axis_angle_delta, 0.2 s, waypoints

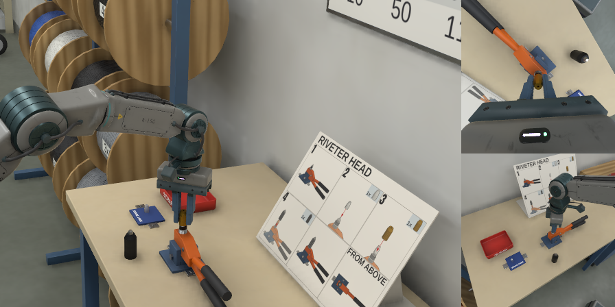R 697 -83 962, 0 0 -100, -54 84 0, 18. Camera -161 -1103 1703, 64 66 -40, 73 -68 6

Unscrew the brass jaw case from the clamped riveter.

position: 0.1 0.0 0.0; rotation: 0.00 0.00 1.00 31.2; gripper: 0.0
